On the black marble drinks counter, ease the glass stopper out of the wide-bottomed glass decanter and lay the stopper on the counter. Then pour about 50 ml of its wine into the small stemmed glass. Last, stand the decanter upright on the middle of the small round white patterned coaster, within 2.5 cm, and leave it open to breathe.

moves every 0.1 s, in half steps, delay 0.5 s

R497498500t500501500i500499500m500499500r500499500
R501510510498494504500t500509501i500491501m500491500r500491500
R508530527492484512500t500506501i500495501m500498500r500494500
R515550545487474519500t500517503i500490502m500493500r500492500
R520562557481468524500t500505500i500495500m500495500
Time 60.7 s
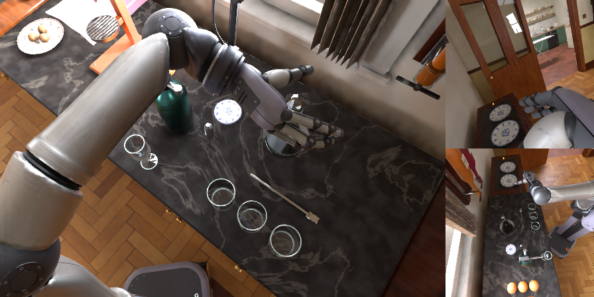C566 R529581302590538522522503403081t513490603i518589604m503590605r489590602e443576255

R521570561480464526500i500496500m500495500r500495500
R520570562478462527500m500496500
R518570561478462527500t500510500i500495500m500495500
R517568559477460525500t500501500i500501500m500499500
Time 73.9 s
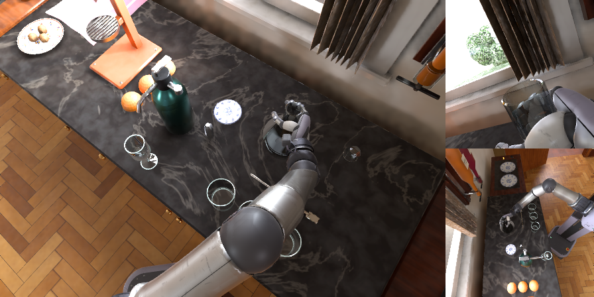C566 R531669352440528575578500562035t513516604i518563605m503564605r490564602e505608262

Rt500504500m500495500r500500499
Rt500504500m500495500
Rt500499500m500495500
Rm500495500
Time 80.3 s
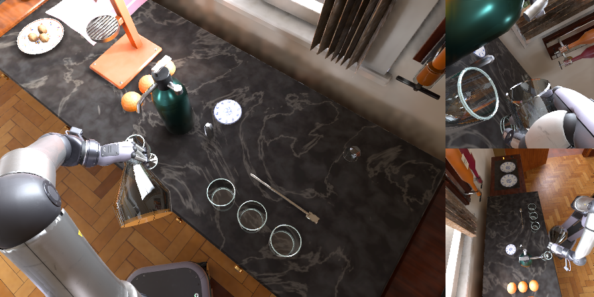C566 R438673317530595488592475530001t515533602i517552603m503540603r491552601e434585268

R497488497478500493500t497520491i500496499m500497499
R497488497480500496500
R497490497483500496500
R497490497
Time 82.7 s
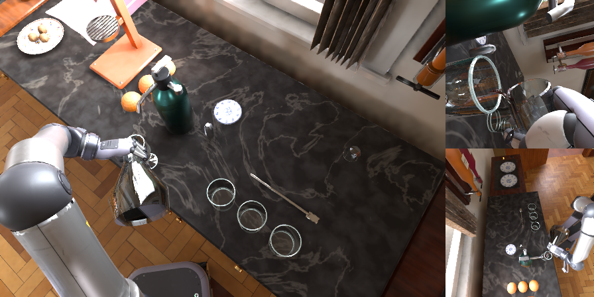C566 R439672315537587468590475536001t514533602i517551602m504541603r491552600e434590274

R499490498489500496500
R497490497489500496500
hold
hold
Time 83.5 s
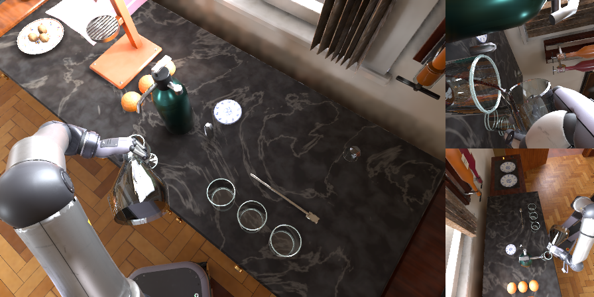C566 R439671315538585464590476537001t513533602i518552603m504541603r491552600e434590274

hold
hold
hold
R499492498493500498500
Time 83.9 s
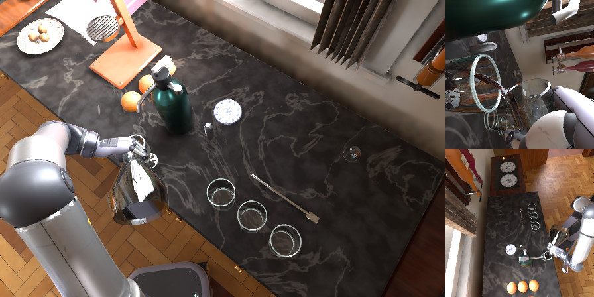C566 R438671315538585463590476537001t513533602i518552603m504541603r491552600e434591275

R499492498492500497500
R499492498489500496500
Rt498519492m500497499
R497492497490500498500
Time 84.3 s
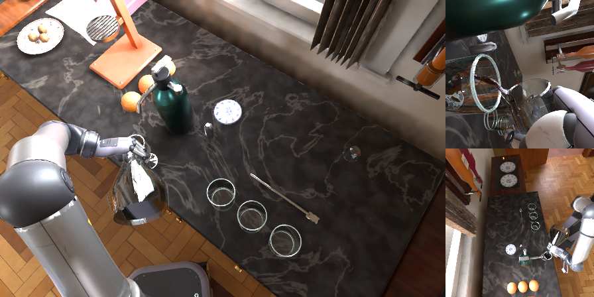C566 R438671315538585463590476537001t513533602i518552603m504541603r491552600e434591275

hold
hold
hold
hold
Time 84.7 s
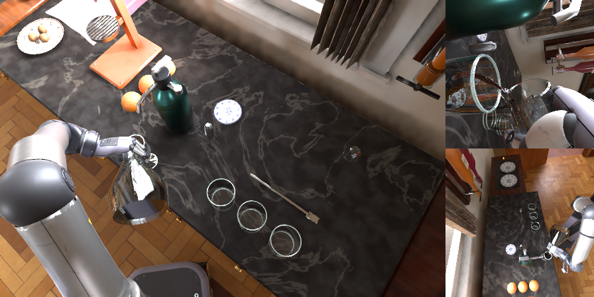C566 R439671315539584462590476537001t513533602i518552603m504541603r491552600e434591275

hold
hold
hold
hold
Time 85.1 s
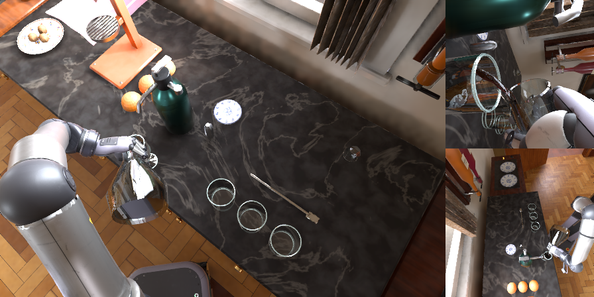C566 R438671315539583460590476538001t513533602i518552603m504541603r491552600e434591275

hold
hold
R497492497495500497500
R497494497496500498500
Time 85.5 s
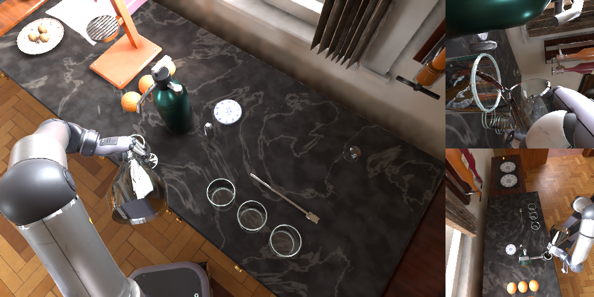C566 R438671315539583460590476538001t513533602i518552603m504541603r491552600e434591275

R497496497503500500500t499519493i500495499r499494497
R499502496514500504500e497488484
R499504496522500507500
R499506496526500509500
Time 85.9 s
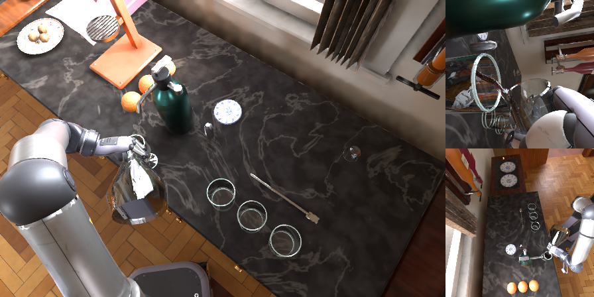C566 R438671315539583460590476538001t513533602i518552603m504541603r491552600e434591275

R497506497526500509500
R499506498525500507500
R499504498515500505500
R497500497507500502500
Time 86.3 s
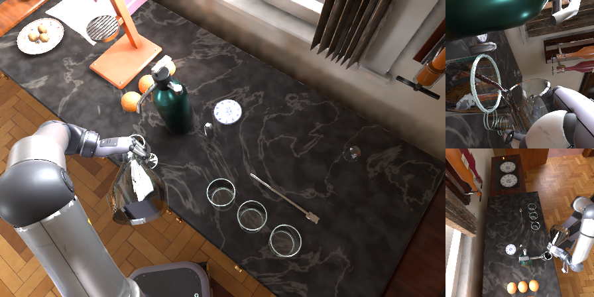C566 R438671315538585464590476536002t514532602i518552603m504541603r491552600e434591275

hold
hold
hold
hold
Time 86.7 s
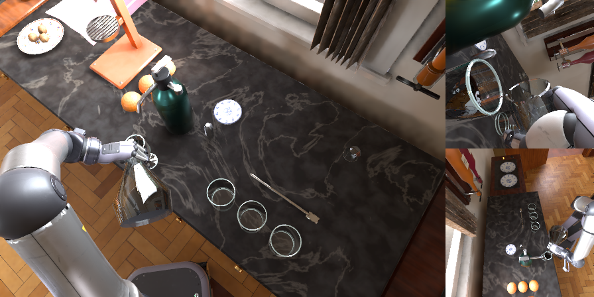C566 R438674316533592480591475532002t514532602i518552603m504541603r491552600e434588271

hold
hold
hold
hold
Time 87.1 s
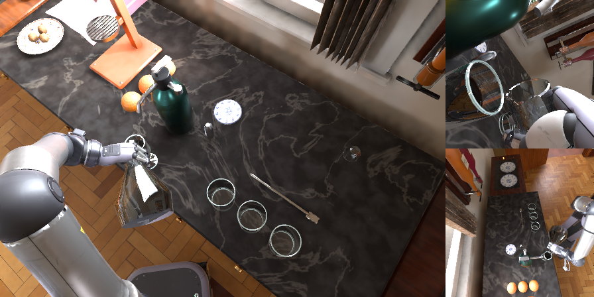C566 R438674316532593483592475531002t514532602i518552603m504541603r491552600e434587270

hold
hold
hold
hold
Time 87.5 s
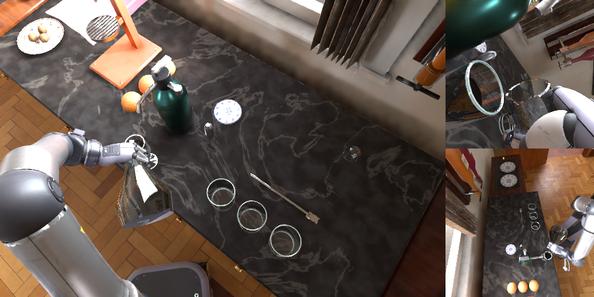C566 R438674316532593483591474531002t514532602i518552603m504541603r491552600e434587270

hold
R503488500504500502500
R507482505517502507500t499520491i500496499
R516474512529502509500
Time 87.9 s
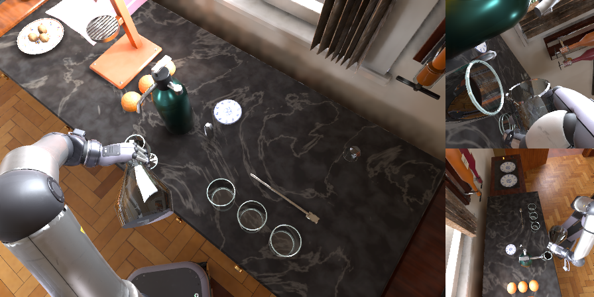C566 R438674316532593483591474531002t514532602i518552603m504541603r491552600e434587270

R528466520537504512500
R546456534540504513500e521466460
R561448545540506513500e527468461
R577440558540508513500e533472468
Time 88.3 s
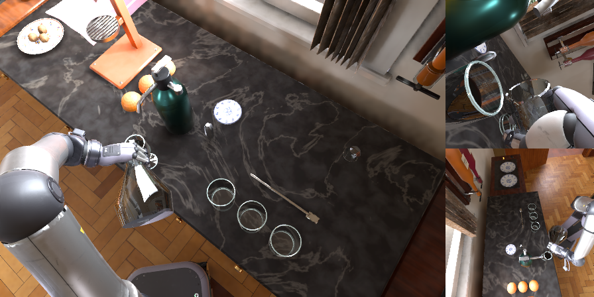C566 R438674316531594485592474531002t514532602i518552603m504541603r491552600e434587270

R588436564539508511500e543476476
R599436568540508510500t499518493e548480482
R606440567540508510500
R613446563542508511500
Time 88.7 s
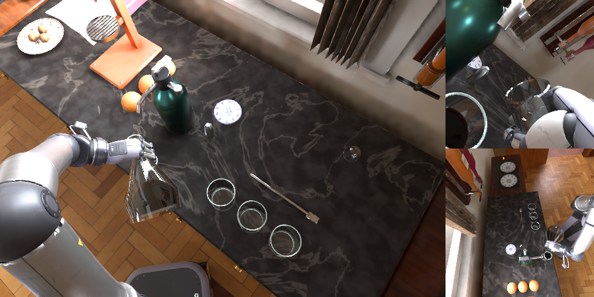C566 R443670321524597506594476523001t514533602i518552603m504541603r491552600e436582265

R618454559542506511500
R621462554543506510500
R624470548543504510500
R625478543543504510500
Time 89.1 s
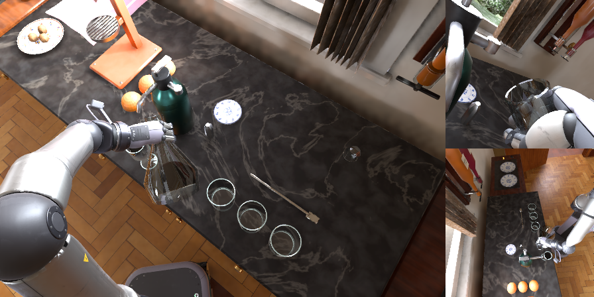C566 R457661333517594529597478513001t514533602i518552603m504541603r491552600e442578260

R624484538543504510500
R621490532545504509500
R617496528545504509500
R613502523546506507500
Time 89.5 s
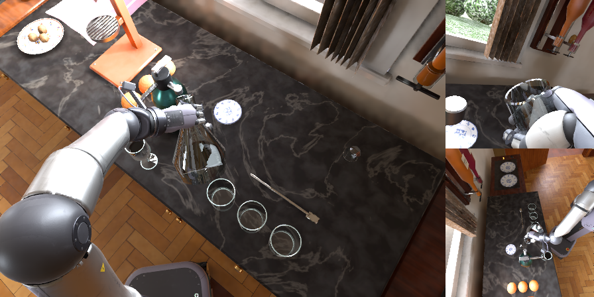C566 R476654344512585551598483505002t513533602i518552603m504541604r491552600e450577259

R611508518546506507500
R607514513548508506500
R601520510548508506500
R596528507546510505500t502519492
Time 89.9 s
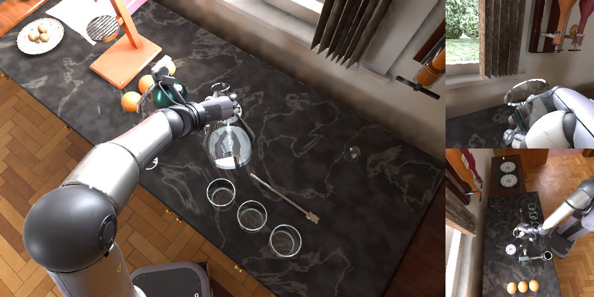C566 R496652351509569571599489499002t513533602i518552603m504541604r490552600e456578262

R587536506542510503500
R565546502533508501500
R538552498
R516548497
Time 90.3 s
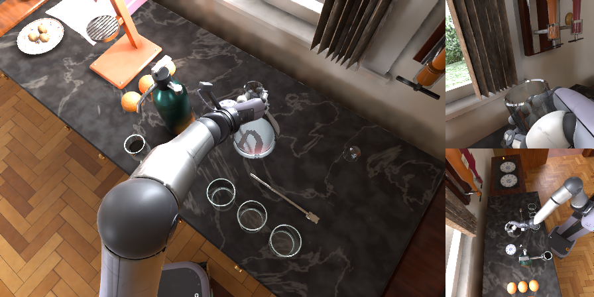C566 R514654356509549587600495493002t512533602i518552603m504541604r490552600e472583266

R502540496t503518493i500495499r500495498
R498530494500500500500
R496522495
R498512494501500502500
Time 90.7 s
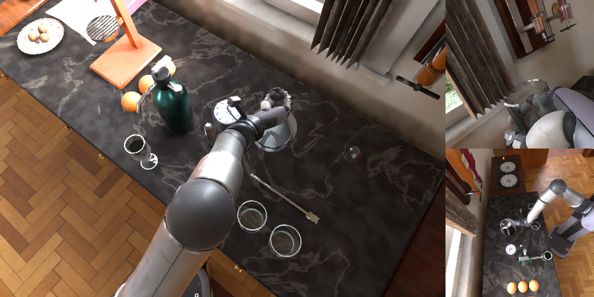C566 R527659357512530595599499488001t512533602i518552603m504542604r490551599e489595269

hold
hold
hold
hold
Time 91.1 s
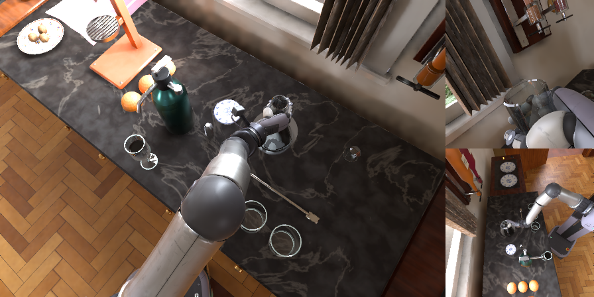C566 R529668358512526596599499487001t512533602i519552603m504542604r490551599e492601272

R497500497503500500500t502509497i500498500m500498499r500498499
Rt499500500i499500500m499500500r500499500
Rt500499500i500501500m500502500r500501500
Rt500498500i500502500m500503500r500503500
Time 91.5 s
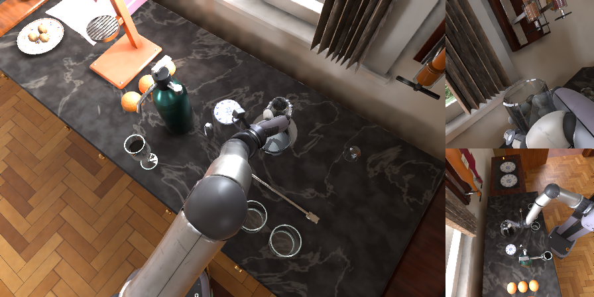C566 R529669357512525596599500488001t512533602i519552603m504542604r490551599e493603272

Rt500498500i501503500m501504500r500504500
Rt500492501i500509501m501514501r500507501
Rt500481501i500520501m500523501r500517503
Rt500481502i500523501r500514503
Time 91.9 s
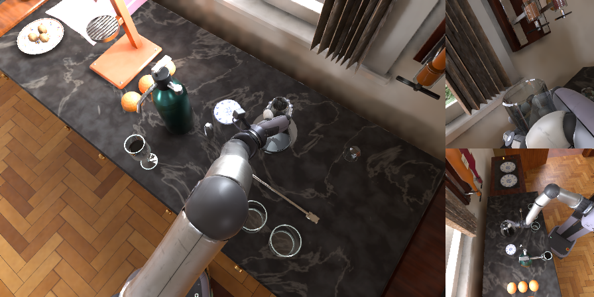C566 R529669358512524596599499488003t513531602i519553603m504542604r490551599e493603273

Rt500488501i498520499m499513500r500509502
Ri499504500m499505500
Ri499493500
Ri500489501
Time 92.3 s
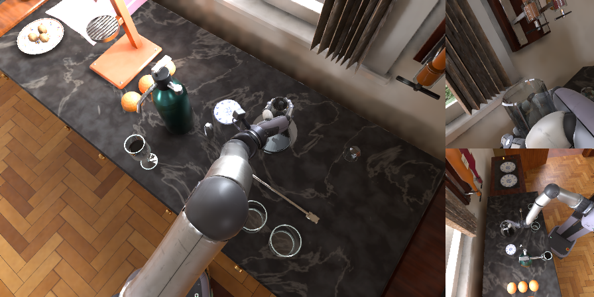C566 R529669357512524596599500488018t512525603i519560604m505551604r490557600e493603272

R496496493t500491500i500501500m500509500r500509500
R494494481t500483500i500513500m500518500r500517500
R493488461t501483499i500513500m500518500r500515500
R491482441t501488499i500507500r500510499
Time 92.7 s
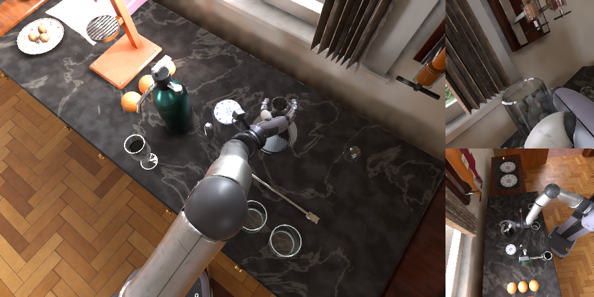C566 R529669357512524596599500488051t512510604i518579604m504568605r490569602e493603273

R483474419498502501500i500503500r500505499
R470464399498506501500t500498500i500502500
R446460401497516503500
R418464418494530502500
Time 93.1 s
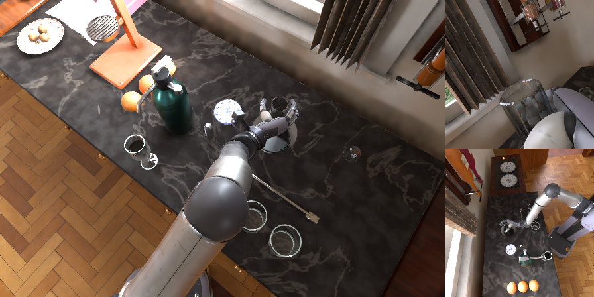C566 R528669356512524596599500488069t512499605i518581605m503580605r490580603e494603272

R392472443493542504500
R374482462490548504500
R362488469491546505500
R355490470491542505500
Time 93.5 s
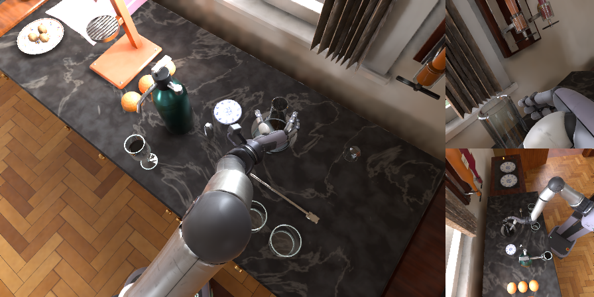C566 R526665343513525596599500486081t513491604i518587605m503588605r490587602e494596265

R352490467491534505500
R349490464493524504500
R348492463495516504500
R350492461495510504500
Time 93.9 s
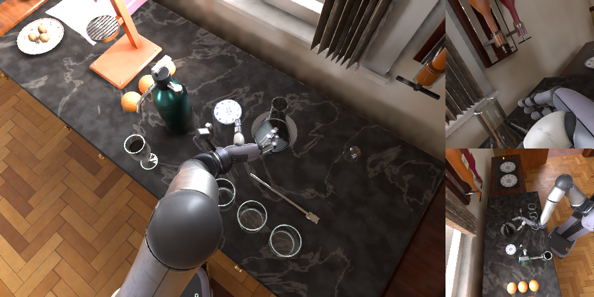C566 R510660334533528590594502465081t513491604i518587605m503588605r490588602e485588264

R351492460497504503500
R353494459497500503500
R353498459498496501500e404502512
R351506460e382502502
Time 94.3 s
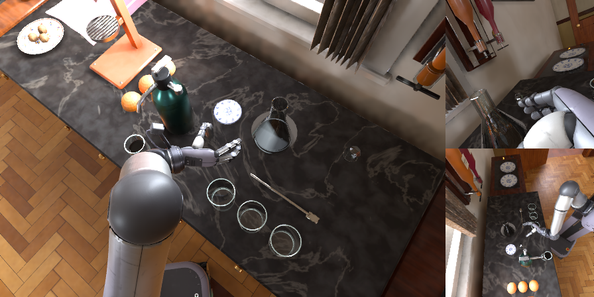C566 R488659328548532582586502449081t513491604i518587605m503588605r490588602e473587270

R354518463500494500500e372512503
R354534466499494498500
R362554472500492497500
R374572483502490496500
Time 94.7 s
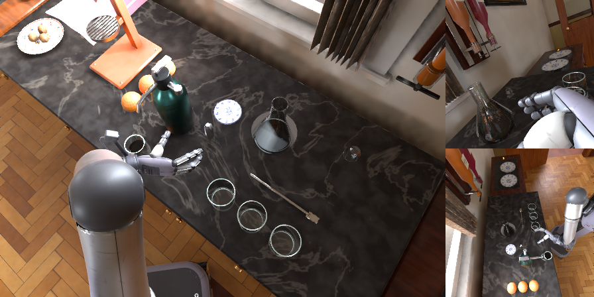C566 R465658322549534580585503447081t513491604i518587605m503588605r490588602e461586273

R397584500503490495500e407584536
R425584518503492495500e431588539
R454568524
R479542518502496499500
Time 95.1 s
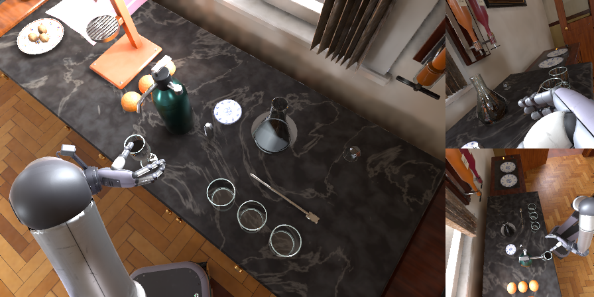C566 R442661316547534581586502449081t513491604i518587605m503588605r490588602e442588274

hold
R497504500
hold
hold
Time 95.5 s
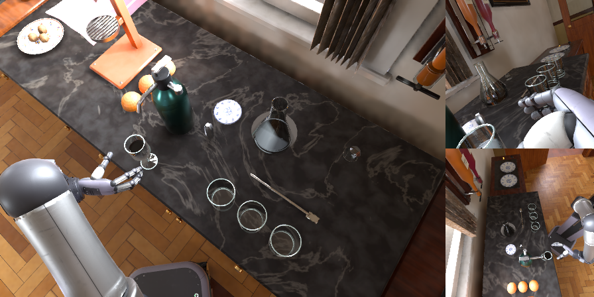C566 R427672316545532584588500453081t513491604i518587605m503588605r490588602e426600279

hold
hold
R500498500
R500498503
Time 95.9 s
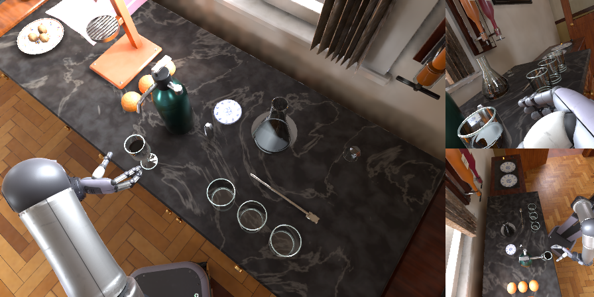C566 R425677318544531585589500454081t513491604i518587605m503588605r490588602e423605282

hold
hold
R500500500
hold
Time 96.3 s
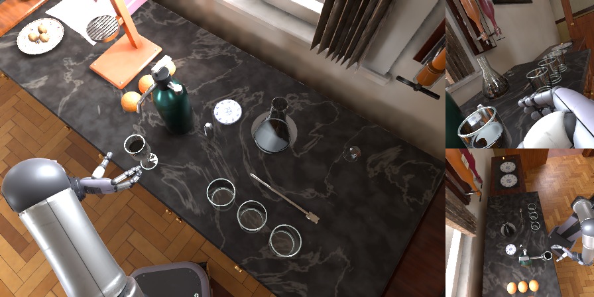C566 R425677318544531585589500454081t513491604i518587605m503588605r490588602e423605282

hold
R513508521t500502501i500499501m500498501r500499500
R525514544t500507502i500496501m500497501
R534518560t500501500i500499500m500499500
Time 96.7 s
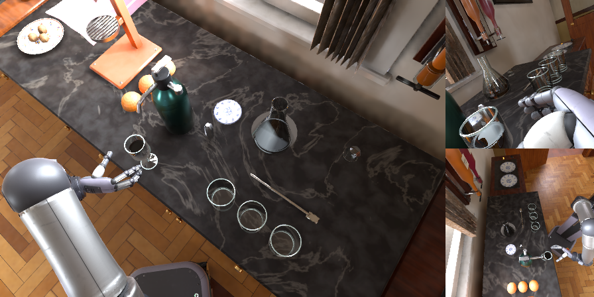C566 R425677319544531585589500454081t513491604i518587605m503588605r490588602e423605282

R535516562t500502500i500497500m500497500r500495500
R530512553t500503500i500496500m500496500r500494500
R524506543t500503500m500495500
Rt500505501m500499500
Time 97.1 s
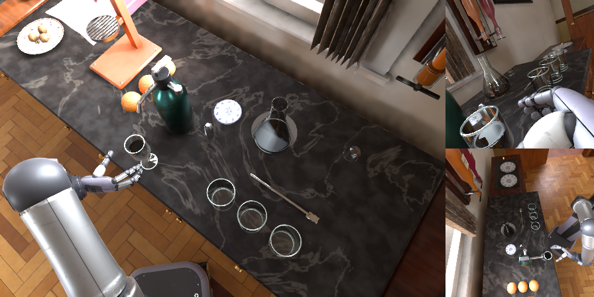C566 R425677319543531585589500454081t513491604i518587605m503587605r490588602e423606282

R506500513t500501500m500499500
Rt500505501i500497501m500499500
Rt500500499i500498500m500497500r500496500
Rt500508500i500490500m500489500r500487500
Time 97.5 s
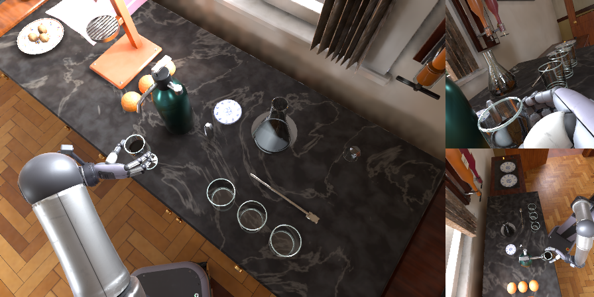C566 R430680329544531584589500454075t513496605i518582606m503584605r490583602e426608285

Rt500508499m500488500r500487500
Rt500509500i500491500m500488500r500488500
Rt500509500i500492500m500495500r500503500
Rt499497500i500497500m500495500
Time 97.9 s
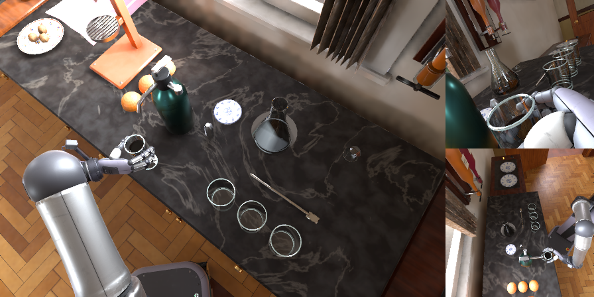C566 R432681333544531585589500454069t513499605i518580606m503581606r490581602e427609286

Rt500498500m500499500r500501500
Rt500506499i500497499m500496499r500499500
Rt501517499i500492499m500496499r500498500
Rt501522497i500490498m500494498r500497500
